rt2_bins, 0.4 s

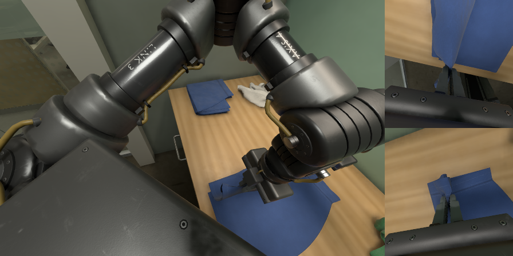R 559 -240 964, 27 -21 -94, -70 -72 -4, 7. L 294 -28 1032, -9 15 -98, -69 -72 -5, 6. Base. Head 32 52. Camera 115 39 1447, 53 32 -78, 52 -85 0

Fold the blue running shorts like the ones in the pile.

0 145 145 128 129 127 136 238 139 137 128 128 129 135 238 118 128 118 128 128
